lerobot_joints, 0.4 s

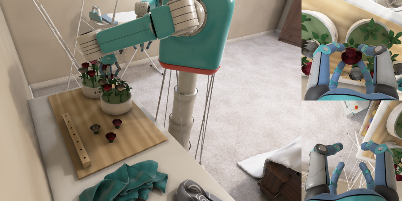R joints 60 52 -69 133 73 -90 70, 303 -177 267, 0 0 -100, 93 36 0, 54, tips 0 -33 123, 34 0 123, 0 34 123, -33 0 123. L joints 66 24 -79 89 -110 81 -80, 409 51 181, -1 0 -100, -93 -36 1, 44, tips 0 27 123, 29 0 123, 0 -30 123, -28 0 122. Torso joints 635. Base. Camera -41 955 723, 19 -79 -58, -96 -26 4
{"right_j1.pos": 59.8, "right_j2.pos": 52.1, "right_j3.pos": -69.3, "right_j4.pos": 132.9, "right_j5.pos": 72.5, "right_j6.pos": -90.5, "right_j7.pos": 69.5, "right_grip.pos": 43, "right_thumb_x.pos": 0.0, "right_thumb_y.pos": -33.3, "right_thumb_z.pos": 123.1, "right_index_x.pos": 33.9, "right_index_y.pos": 0.0, "right_index_z.pos": 122.7, "right_middle_x.pos": 0.0, "right_middle_y.pos": 34.1, "right_middle_z.pos": 122.6, "right_ring_x.pos": -33.4, "right_ring_y.pos": 0.0, "right_ring_z.pos": 123.5, "left_j1.pos": 66.5, "left_j2.pos": 24.0, "left_j3.pos": -78.7, "left_j4.pos": 89.5, "left_j5.pos": -110.0, "left_j6.pos": 80.9, "left_j7.pos": -80.4, "left_grip.pos": 35, "left_thumb_x.pos": 0.0, "left_thumb_y.pos": 27.4, "left_thumb_z.pos": 122.8, "left_index_x.pos": 28.6, "left_index_y.pos": 0.0, "left_index_z.pos": 122.5, "left_middle_x.pos": 0.0, "left_middle_y.pos": -29.7, "left_middle_z.pos": 122.9, "left_ring_x.pos": -27.8, "left_ring_y.pos": 0.0, "left_ring_z.pos": 122.5, "t1.pos": 634.6, "forward.pos": 0.0, "left.pos": 0.0, "turn_left.pos": 0.0}

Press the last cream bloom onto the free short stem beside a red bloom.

{"right_j1.pos": 59.8, "right_j2.pos": 52.1, "right_j3.pos": -69.3, "right_j4.pos": 132.9, "right_j5.pos": 72.5, "right_j6.pos": -90.5, "right_j7.pos": 69.6, "right_grip.pos": 43, "right_thumb_x.pos": 0.0, "right_thumb_y.pos": -32.5, "right_thumb_z.pos": 122.4, "right_index_x.pos": 34.0, "right_index_y.pos": 0.0, "right_index_z.pos": 122.6, "right_middle_x.pos": 0.0, "right_middle_y.pos": 33.9, "right_middle_z.pos": 122.6, "right_ring_x.pos": -33.3, "right_ring_y.pos": 0.0, "right_ring_z.pos": 123.5, "left_j1.pos": 66.5, "left_j2.pos": 23.9, "left_j3.pos": -78.7, "left_j4.pos": 89.5, "left_j5.pos": -110.0, "left_j6.pos": 80.8, "left_j7.pos": -80.4, "left_grip.pos": 43, "left_thumb_x.pos": 0.0, "left_thumb_y.pos": 34.2, "left_thumb_z.pos": 122.7, "left_index_x.pos": 33.1, "left_index_y.pos": 0.0, "left_index_z.pos": 122.6, "left_middle_x.pos": 0.0, "left_middle_y.pos": -34.9, "left_middle_z.pos": 122.8, "left_ring_x.pos": -34.0, "left_ring_y.pos": 0.0, "left_ring_z.pos": 122.4, "t1.pos": 634.5, "forward.pos": 0.0, "left.pos": 0.0, "turn_left.pos": 0.0}
